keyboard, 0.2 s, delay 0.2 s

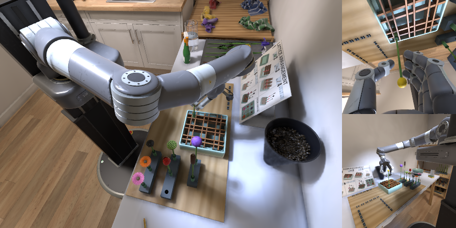R 56 616 532, -51 85 16, -51 -14 -85, 25, tips 0 -24 176, 30 21 178, 0 24 178, -30 21 177. Base. Camera 835, -8 80 59, 100 10 0

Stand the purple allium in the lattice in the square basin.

> d2 s1 z7
